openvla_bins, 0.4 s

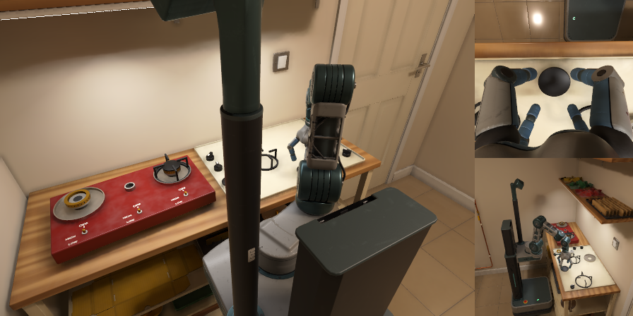R 281 7 1115, 2 82 57, -94 -17 29, 89, tips 0 -54 158, 54 0 157, 0 54 157, -54 0 158. Base. Camera 711, -3 -82 -57

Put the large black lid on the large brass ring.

127 134 132 128 128 128 142 128 128 128 128 128 128 128 128 128 128 128 128 128 128 128
